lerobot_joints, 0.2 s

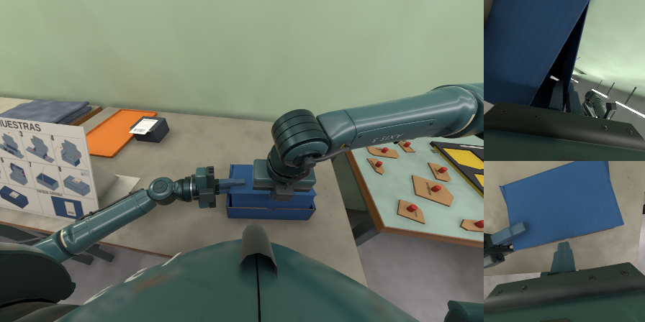R joints 101 27 -96 130 -96 85 102, 332 -58 157, 21 0 -98, 2 -100 0, 0. L joints 17 47 -45 116 121 -28 -150, 383 28 114, 23 -97 -8, 31 -1 95, 7. Torso joints 368. Base. Head 4 46. Camera 109 5 497, 69 5 -72, 7 -100 0
{"right_j1.pos": 100.7, "right_j2.pos": 27.5, "right_j3.pos": -96.1, "right_j4.pos": 130.2, "right_j5.pos": -95.5, "right_j6.pos": 85.5, "right_j7.pos": 102.2, "right_grip.pos": 0, "left_j1.pos": 16.6, "left_j2.pos": 47.2, "left_j3.pos": -44.5, "left_j4.pos": 116.4, "left_j5.pos": 121.2, "left_j6.pos": -28.5, "left_j7.pos": -149.8, "left_grip.pos": 7, "t1.pos": 368.4, "forward.pos": 0.0, "left.pos": 0.0, "turn_left.pos": 0.0, "pan.pos": 3.9, "tilt.pos": 46.1}

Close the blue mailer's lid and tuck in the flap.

{"right_j1.pos": 99.5, "right_j2.pos": 28.1, "right_j3.pos": -97.0, "right_j4.pos": 125.0, "right_j5.pos": -96.7, "right_j6.pos": 84.6, "right_j7.pos": 96.5, "right_grip.pos": 0, "left_j1.pos": 16.5, "left_j2.pos": 47.1, "left_j3.pos": -44.4, "left_j4.pos": 116.4, "left_j5.pos": 121.3, "left_j6.pos": -28.6, "left_j7.pos": -150.2, "left_grip.pos": 6, "t1.pos": 368.3, "forward.pos": -0.1, "left.pos": 0.2, "turn_left.pos": 0.0, "pan.pos": 4.0, "tilt.pos": 46.1}
